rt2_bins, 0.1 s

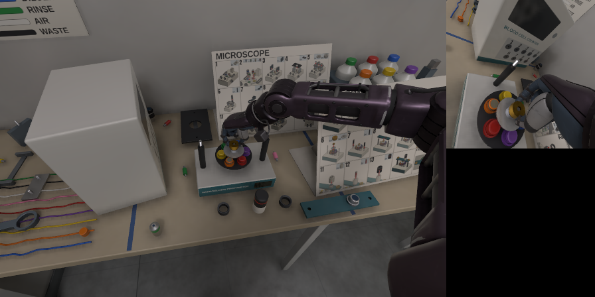R 516 -129 136, 0 0 -100, 66 75 1, 9, tips 2 25 103, 16 55 105, 6 38 53, -9 36 47, -18 35 42. Base. Head -12 48. Camera 127 -17 566, 66 -14 -74, -21 -98 0

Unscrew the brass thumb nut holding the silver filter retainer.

0 128 128 128 128 127 139 255 128 126 129 128 130 129 128 128 128 128 128 128 128 128 128 128 128 128 128 128
